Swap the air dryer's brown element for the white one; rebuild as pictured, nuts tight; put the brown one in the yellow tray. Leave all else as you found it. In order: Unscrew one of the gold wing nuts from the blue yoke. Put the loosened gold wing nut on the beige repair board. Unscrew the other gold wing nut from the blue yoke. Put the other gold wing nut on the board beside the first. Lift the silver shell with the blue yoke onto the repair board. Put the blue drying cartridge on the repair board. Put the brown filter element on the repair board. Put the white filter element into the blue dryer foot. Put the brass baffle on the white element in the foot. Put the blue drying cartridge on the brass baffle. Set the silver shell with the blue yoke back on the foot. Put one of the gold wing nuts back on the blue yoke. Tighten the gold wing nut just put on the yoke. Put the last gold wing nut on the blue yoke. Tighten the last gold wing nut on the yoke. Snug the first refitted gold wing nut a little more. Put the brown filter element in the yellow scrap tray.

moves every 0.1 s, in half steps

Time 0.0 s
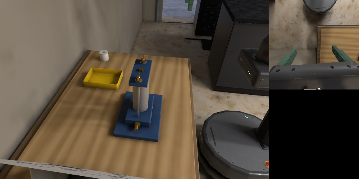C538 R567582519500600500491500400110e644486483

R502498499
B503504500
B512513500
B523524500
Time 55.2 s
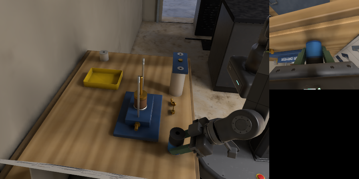C538 R529643355431568523468500405046e601528382

R501508502
hold
hold
R501498502
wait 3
R501498502500500500518
hold
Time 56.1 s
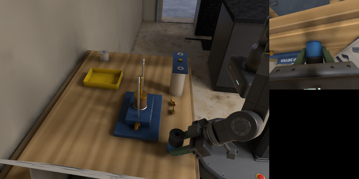C538 R529644355431568523468500405046e601529381

hold
hold
hold
hold
R503494501
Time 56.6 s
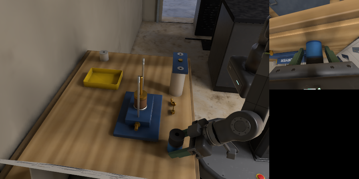C538 R529644355431568523468500405064e601529381

R503482501
R503462501
R501434502
R501414502
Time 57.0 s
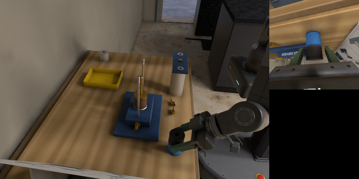C538 R529636355431568523469500405064e603524384

R501410504
R499420509
R494436525
R490456550
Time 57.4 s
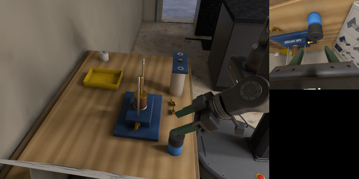C538 R528618358431568523469500405064e608513392

R482474576
R476488593
R470500600
R465512597
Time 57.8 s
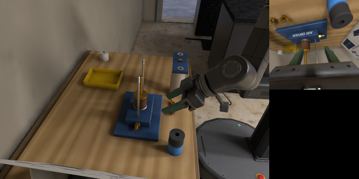C538 R523616375431568523468500405064e605507404

R458522591
R454528574
R450532550
R449534529
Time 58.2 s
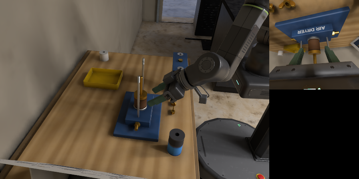C538 R512623392431568523468500405064e595509410

R450534520
R455528516
R465522515
R476514511
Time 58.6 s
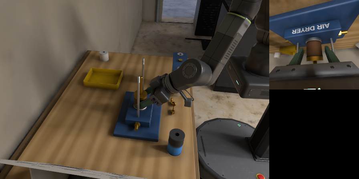C538 R502630395431568523468500405064e586515411

hold
hold
R503498501500500500460
R501498502500500500460
R501498502500500500460
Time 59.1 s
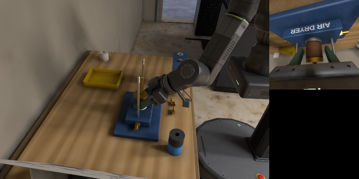C538 R502630395431568523468500405064e585516411

hold
R503498501500500500460
R503498501500500500490
R503498501498500501490
